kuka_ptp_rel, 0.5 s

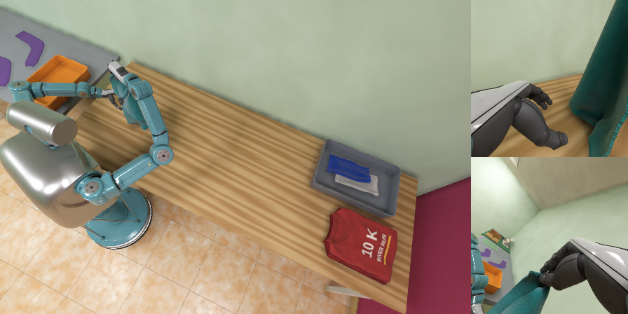R joints 101 16 -41 88 105 -56 -13, 487 76 472, 6 73 -68, 5 68 73, 0, tips 16 37 125, 22 52 126, 5 50 125. L joints 42 78 -46 120 73 -18 50, 513 233 88, 13 -71 -70, -99 -1 -17, 63, tips 15 -8 124, 21 -86 125, 4 -86 125. Torso joints 211. Base. Camera 200 -815 1296, 38 24 -90, 66 -75 8

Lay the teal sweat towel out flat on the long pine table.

L: PTP_REL {A1 -3.92, A2 0.47, A3 2.14, A4 4.23, A5 -11.05, A6 -0.39, A7 10.91}
L: GRIP(49.1)
L: SET_thumb({thumb_x 0.0, thumb_y -10.2, thumb_z 0.1})
L: SET_index({index_x -0.1, index_y 9.3, index_z 0.0})
L: SET_middle({middle_x 0.1, middle_y 6.8, middle_z 0.0})
